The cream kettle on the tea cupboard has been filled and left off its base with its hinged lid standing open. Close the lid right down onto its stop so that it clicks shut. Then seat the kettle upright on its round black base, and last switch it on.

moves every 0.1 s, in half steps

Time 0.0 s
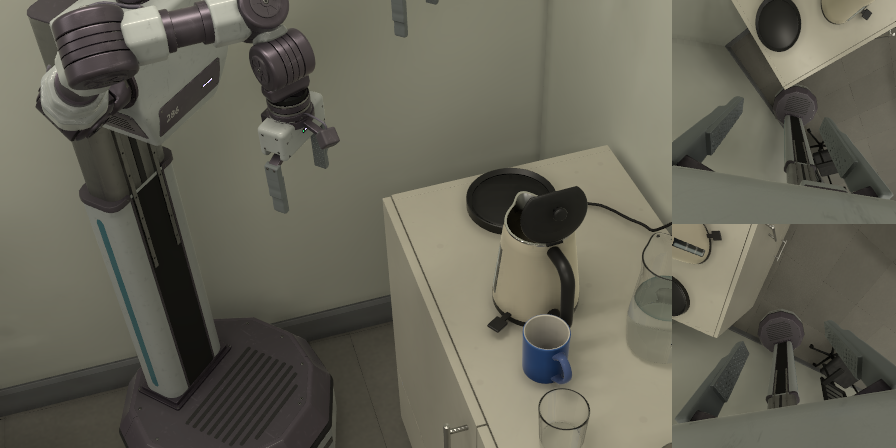C543 R456762550500600500448500415104e395684540 L506750644500600500448500414104e470676696

R496498501 L496498501
R496502501 L496502501
R498510500e506512501 L498510500e503512493
R498520502e507524503 L498520500e503524493
R498530500e505534503 L498530500e500534492
R498540500e504542501 L498540500e503542493
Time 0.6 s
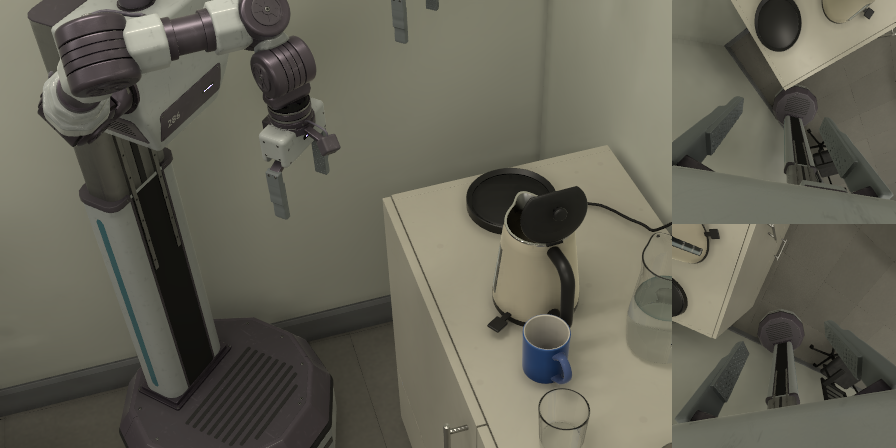C543 R456766550500600500448500415104e395688540 L506754644500600500448500414104e470680696

R496548501e506548497 L496548501e506548497
R496554501e507552495 L496554501e510550498
R496548501e506548497 L496548501e507548497
R498542500e506546501 L496542501e503544495
R498540500e504544501 L496540501e501544494
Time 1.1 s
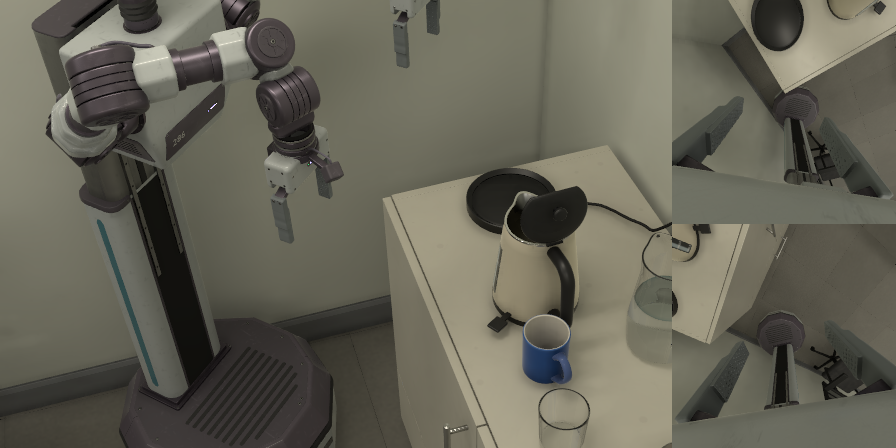C543 R456779550500600500448500415104e395700539 L506767644500600500448500414104e471692696

R496542503e504546501 L496542501e503544493
R496540501e505544503 L498540500e503544493
R498542500e504544501 L498540500e503544493
R498542500e505544503 L498540500e501544494
R498542500e504546501 L498540500e501544494
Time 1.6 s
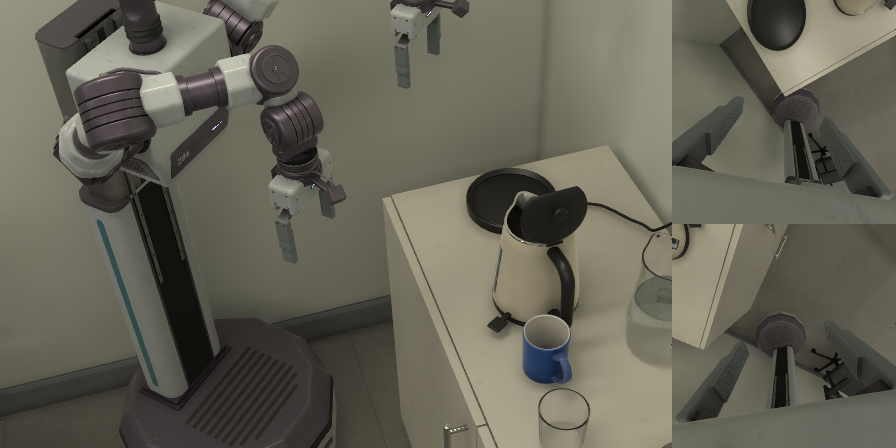C543 R456790550500600500448500415104e396712540 L506778644500600500448500414104e471703696

R496542501e504546501 L496542501e503544495
R496542501e504546499 L496544501e503544495
R496542501e504546501 L496544501e503544495
R498542500e504544501 L498540500e503544493
R498540500e504544501 L498538500e503544493
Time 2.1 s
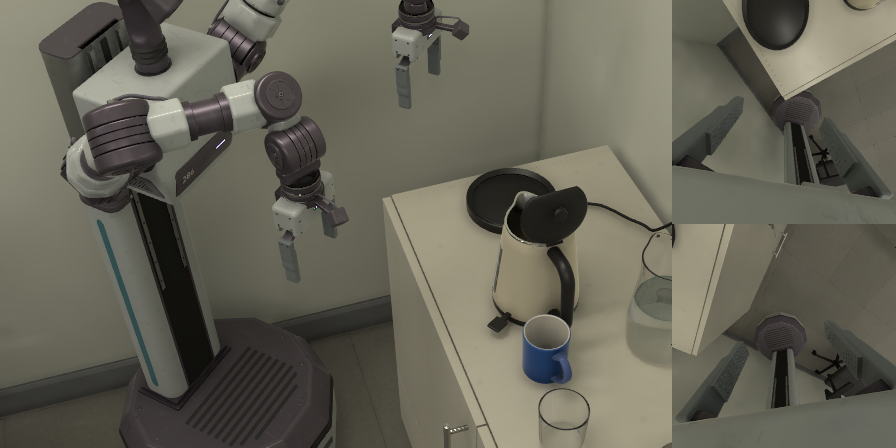C543 R456802550500600500448500415104e395723539 L506789644500600500448500414104e471715696

R498540502e504544501 L498540500e503544493
R498540502e505544503 L496540501e501544494
R498542500e504546501 L496542501e501544494
R498542500e504546501 L498542500e501544496
R498536500e503542504 L498536500e501542494
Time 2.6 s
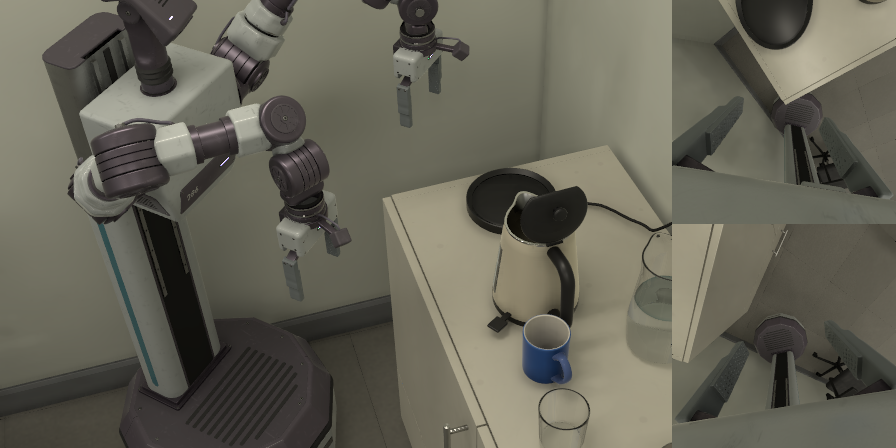C543 R456813550500600500448500415104e396734540 L506800644500600500448500414104e471726696

R496528501e502536508 L498528500e496538491
R496516501e503524506 L498516500e496524491
hold
hold
hold
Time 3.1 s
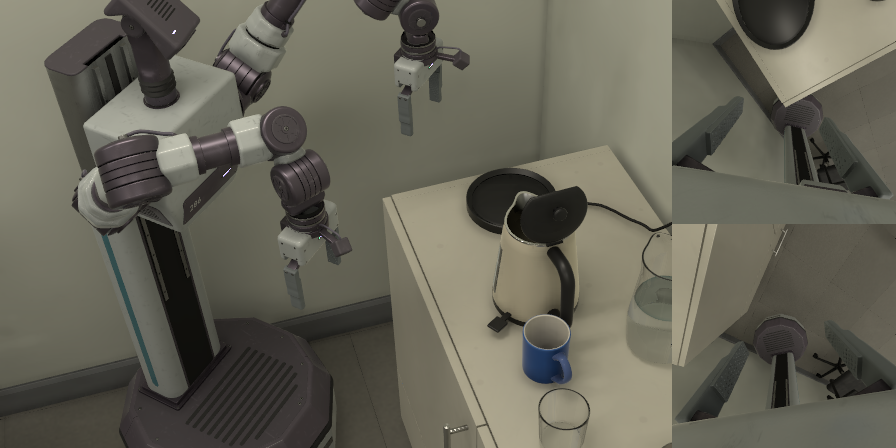C543 R456817550500600500448500415104e395739540 L506804644500600500448500414104e470731695

hold
hold
R520496498498496492460e505496507
R544490498497494484460e508496511
R568482495496490478460e514502508
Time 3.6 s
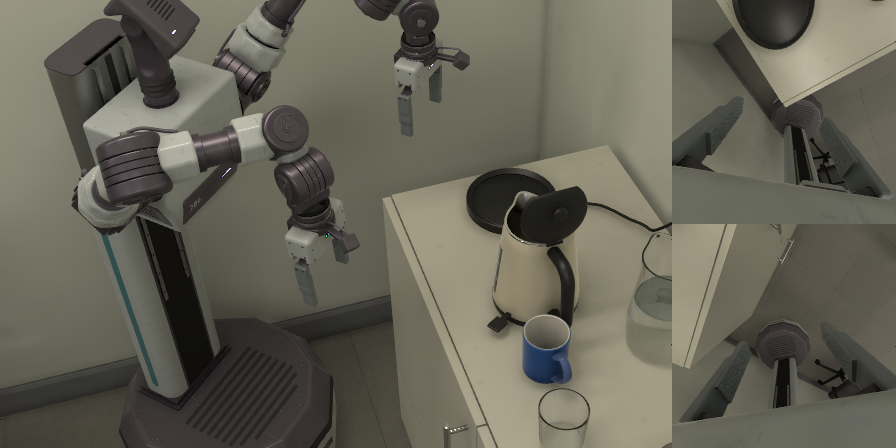C543 R462815550507600499450502413091e396738542 L506805644500600500448500414104e470731695

R584480494497486472460e517508503
R595478494496484466460e516508501
R599476493495484464460
R600474493495484464460 L496498501
R599474493495484464460
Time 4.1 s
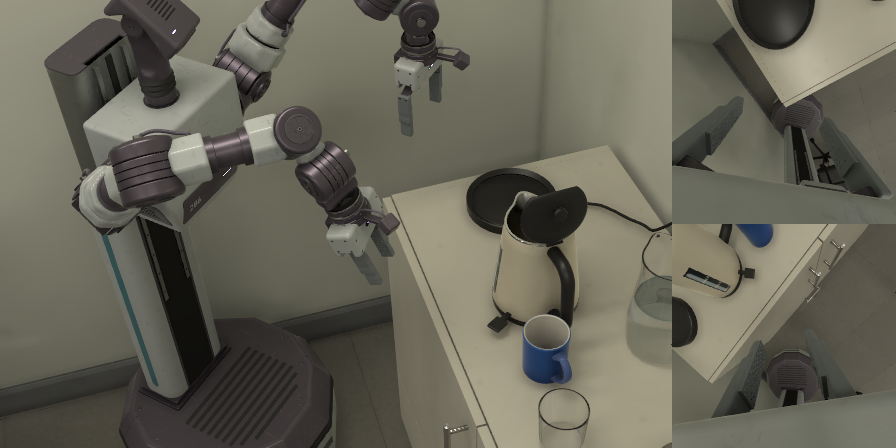C543 R488810548535594498466511407046e400741542 L506805644500600500448500414104e470731695

R599472495495484462460
R597472496495484462460
R597470494495484462500e521524492
R597470494495484462500
R595470496495484462500
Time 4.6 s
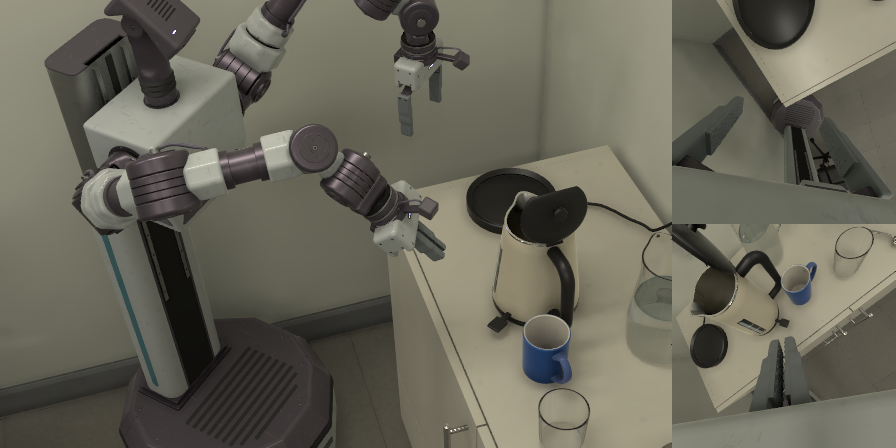C543 R514802547563578502484515403001e405746540 L506805644500600500448500414104e470731695

R595468498495484462500
R595468496495484464500
R597468496495484464500
R597468496495484462500e545546503
R595468498493484463500
